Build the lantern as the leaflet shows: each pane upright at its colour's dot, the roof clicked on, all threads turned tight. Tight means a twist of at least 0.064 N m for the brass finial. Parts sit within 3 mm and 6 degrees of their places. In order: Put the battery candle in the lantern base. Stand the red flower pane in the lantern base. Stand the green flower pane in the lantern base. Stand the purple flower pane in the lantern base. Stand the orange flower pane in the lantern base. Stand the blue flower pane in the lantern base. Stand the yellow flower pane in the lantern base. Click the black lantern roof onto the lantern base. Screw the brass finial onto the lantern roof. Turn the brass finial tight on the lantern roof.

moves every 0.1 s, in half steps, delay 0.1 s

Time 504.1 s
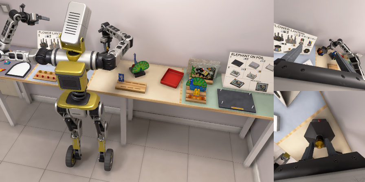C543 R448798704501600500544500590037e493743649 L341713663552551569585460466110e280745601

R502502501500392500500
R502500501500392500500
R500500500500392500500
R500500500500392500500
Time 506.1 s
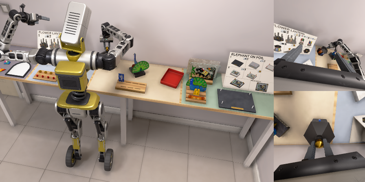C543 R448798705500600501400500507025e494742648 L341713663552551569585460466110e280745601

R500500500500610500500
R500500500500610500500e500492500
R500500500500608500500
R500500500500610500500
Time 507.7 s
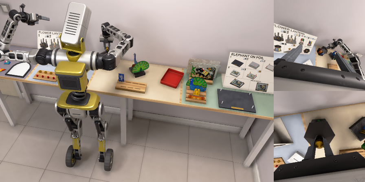C543 R448798704500600500598500481025e494742648 L341713663552551569585460466110e280745601

R500500500500606500500
R500500500500588500500
R500500500500568500500
R500500500500558500500
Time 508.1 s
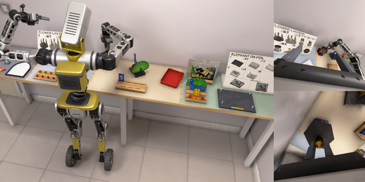C543 R448798704500600500562500421025e494743648 L341713663552551569585460466110e280745601

R500500500500558500500
R500500500500558500500
R500500500500556500500
R500500500500556500500
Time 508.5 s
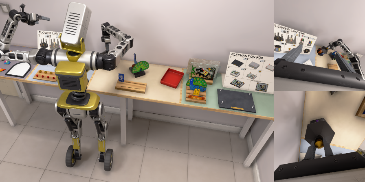C543 R448798704500600500524500403025e494743648 L341713663552551569585460466110e280745601

R500500500500554500500
R500500500500536500500
hold
R500500500500504500500
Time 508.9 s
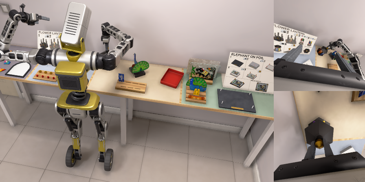C543 R448798705500600500494500400025e494743648 L341713663552551569585460466110e280745601

hold
R500500500500502500518
hold
hold
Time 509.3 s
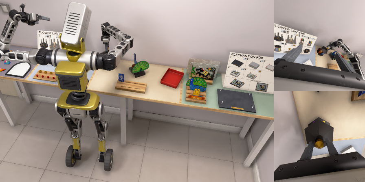C543 R448798705500600500493500400043e494743648 L341713663552551569585460466110e280745601

hold
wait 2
R500476500
R500456500500498500500
R500454500504494497500
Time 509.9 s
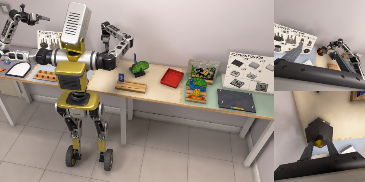C543 R448795705500600500493500400043e494742648 L341713663552551569585460466110e280745601

R501466498506486497500
R502472496512478495500
R504476493516472493500
R504478489516468493500
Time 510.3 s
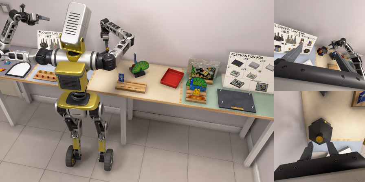C543 R448788704502600507505507400043e495738648 L341713663552551569585460466110e280745601

R503480486516466493500
R503482486516468495500
R501482485518468496500
R502482483517468498500
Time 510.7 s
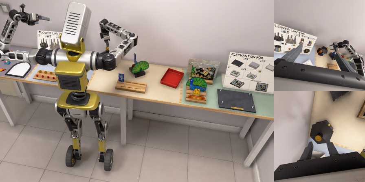C543 R449783701504598520530518406043e502736644 L341713663552551569585460466110e280745601

R501484482517468498500
R501484482517468498500
R500484484518468501500
R500482484517468502500
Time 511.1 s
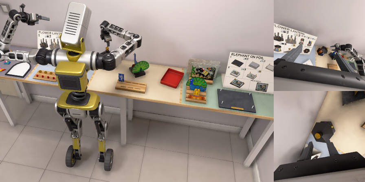C543 R449780697499594534552530420043e509735640 L341713663552551569585460466110e280745601

R499484481517468502500
R498484483515472501500
R498488487512478502500
R499492493507484504500
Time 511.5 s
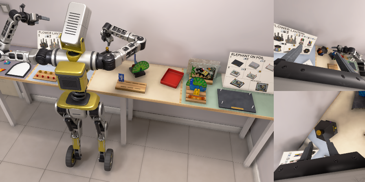C543 R449776694488589544567540437043e516736633 L341713663552551569585460466110e280745601

R499496497504492502500
R501498498502496501500e506494494
hold
hold
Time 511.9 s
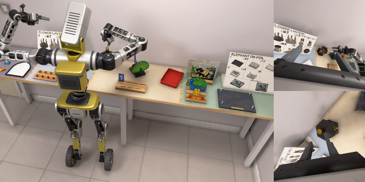C543 R449775693484588546570542443043e519736631 L341713663552551569585460466110e280745601

hold
hold
hold
hold
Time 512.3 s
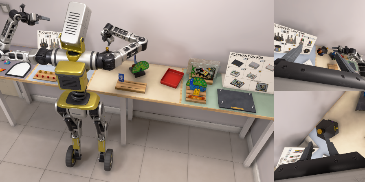C543 R449775693484588545570542443043e519735631 L341713663552551569585460466110e280745601

hold
hold
hold
hold
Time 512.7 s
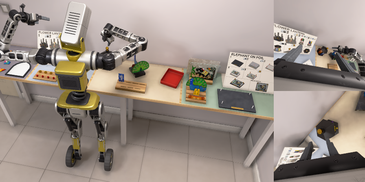C543 R449775693484588545570542443043e519735631 L341713663552551569585460466110e280745601

done
